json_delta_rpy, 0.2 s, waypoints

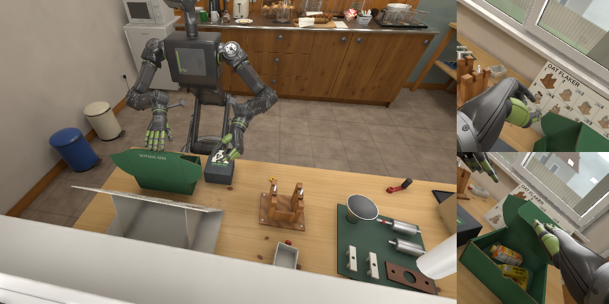R 603 24 149, 41 12 -90, 87 24 43, 30, tips 56 104 74, 27 140 101, 5 157 97, -17 147 96, -40 121 87. L 692 277 219, 59 -68 -42, -76 -65 0, 11, tips 15 -28 125, 15 -65 126, 6 -43 75, -10 -41 66, -22 -39 59. Base. Camera 1180 422 756, -69 -14 -71, -18 98 -2

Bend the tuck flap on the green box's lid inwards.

{"right": {"position": {"x": -1.6, "y": -1.9, "z": -5.5}, "rotation": {"roll": 1.4, "pitch": 1.9, "yaw": -0.8}, "grip": 0.30, "thumb": {"thumb_x": 0.1, "thumb_y": 0.1, "thumb_z": -0.1}, "index": {"index_x": -0.2, "index_y": 2.2, "index_z": -3.2}, "middle": {"middle_x": -1.3, "middle_y": -4.0, "middle_z": 4.9}, "ring": {"ring_x": -2.0, "ring_y": -2.6, "ring_z": 2.6}, "little": {"little_x": 0.0, "little_y": 1.5, "little_z": -1.5}}, "left": {"position": {"x": 2.5, "y": -1.1, "z": -1.8}, "thumb": {"thumb_x": 0.0, "thumb_y": 0.1, "thumb_z": 0.1}, "index": {"index_x": -0.3, "index_y": -0.1, "index_z": 0.0}, "middle": {"middle_x": -0.1, "middle_y": 0.0, "middle_z": 0.1}, "ring": {"ring_x": 0.0, "ring_y": -0.2, "ring_z": -0.1}, "little": {"little_x": 0.5, "little_y": 0.0, "little_z": -0.3}}}
